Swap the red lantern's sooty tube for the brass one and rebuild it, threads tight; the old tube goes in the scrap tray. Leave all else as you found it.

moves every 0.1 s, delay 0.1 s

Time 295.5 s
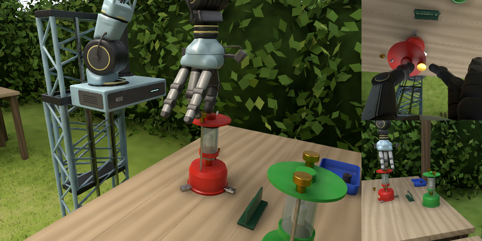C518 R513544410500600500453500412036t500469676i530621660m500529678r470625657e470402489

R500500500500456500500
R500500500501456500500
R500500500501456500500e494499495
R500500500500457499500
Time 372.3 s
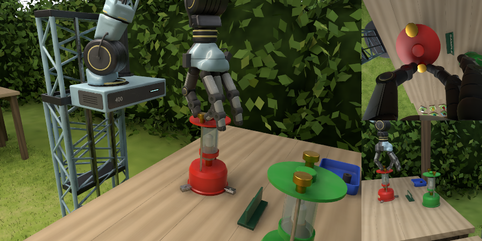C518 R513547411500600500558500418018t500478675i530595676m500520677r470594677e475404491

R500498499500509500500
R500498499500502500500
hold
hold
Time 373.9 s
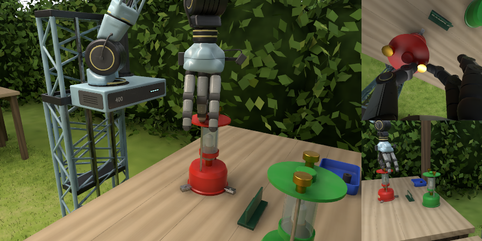C518 R513547411500600500485500401018t500478675i530595676m500520677r470594677e483407497

R500498499500519501500e511505508
R500498499500533501500
R501498499500524500500
hold
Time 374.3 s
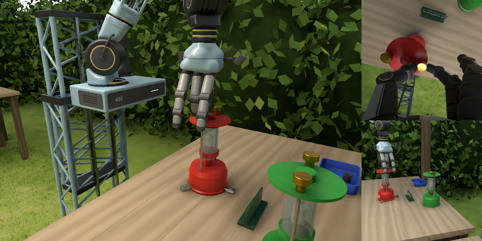C518 R512546411499600500462500408018t500478675i530595676m500520677r470594677e487409500

R502499498500503500500
hold
hold
R502499498500492500500t500521491m500469485
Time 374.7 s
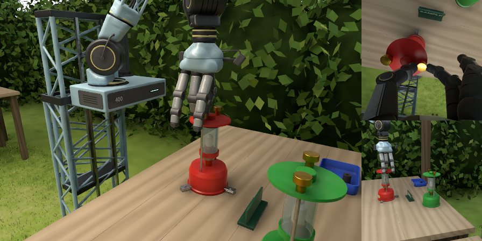C518 R512546411499600500455500411018t500478675i530595676m500520677r470594677e488409500

R502499498500485500500t500507497m500489496
R502499498500489499500t500499500m500500501
Rm500501500
hold
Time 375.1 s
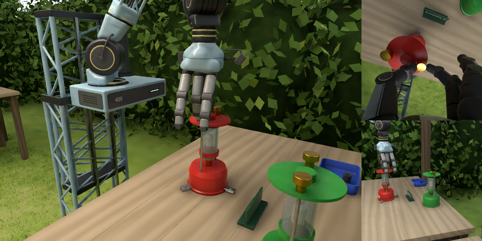C518 R512546410500600500469500405020t500477675i530595676m500520678r470594677e485408499

Rt500499500m500501500
Rt500497500m500503500
Rt500496500m500504500
Rt500496500m500502500
R503498500t500497500m500500499
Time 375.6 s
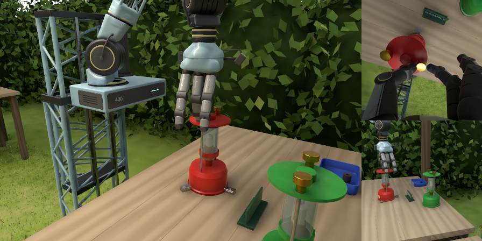C518 R512546410500600500469500405023t500476675i530595676m500523677r470594677e485408499

R503489500500500500500t500492500i500508496m500503500r500509496e497498506
R501479501t500487500i500519490m500508500r500517491e490494509
R494470506t500487501i500520488m500511501r500517490
R488464510t500489501i500515489m500512501r500516489
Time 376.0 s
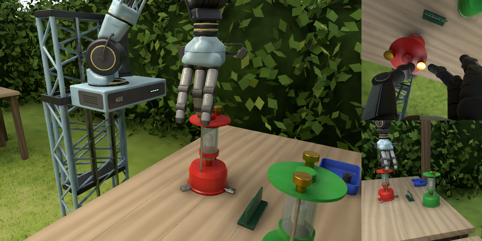C518 R513543410500600500469500405031t500471675i530600674m500525677r470599675e483407501

R485465513t500490501i500510492m500512501r500515489
R484470514t500490500i500509493m500512500r500511491
R486478512t500489500i500506495m500512500r500506495
R490484509t500488500i500503497m500512500r500502498e473492504
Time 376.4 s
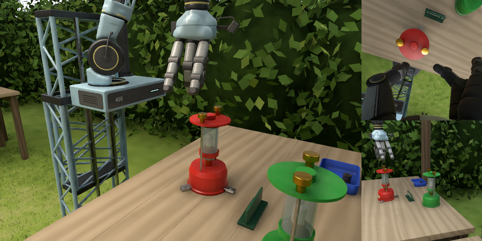C518 R507527416500600500468500405062t500456676i530621660m500542678r470623659e465399506

R494490506t500489500m500510500r500505496
R496495504
Rr500502498
R499499500
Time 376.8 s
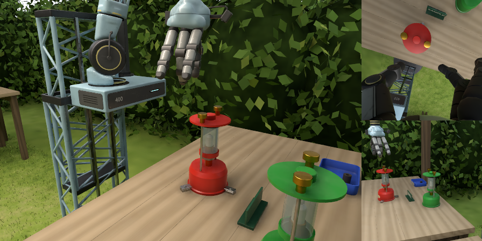C518 R504522418500600500469500405086t500444676i530624657m500554678r470624657e455396506

Rm500501500
hold
hold
hold
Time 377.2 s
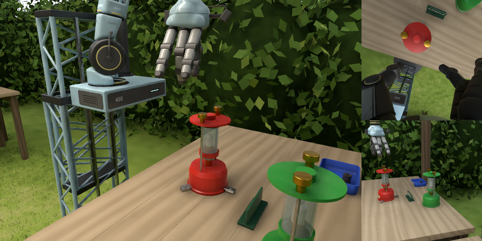C518 R504522418500600500469500405089t500443676i530624657m500555678r470624657e455396506

hold
hold
hold
hold
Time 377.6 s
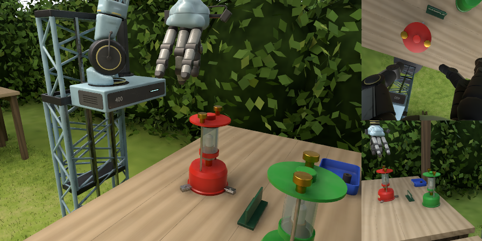C518 R504522418500600500469500405089t500443676i530624657m500555678r470624657e455396506

hold
hold
hold
hold
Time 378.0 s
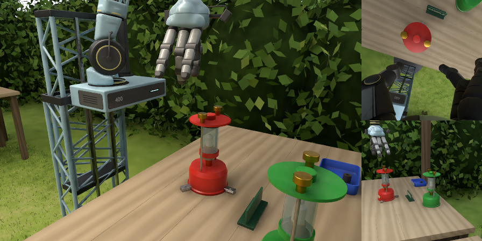C518 R504522418500600500469500405089t500443676i530624657m500555678r470624657e455396506

done
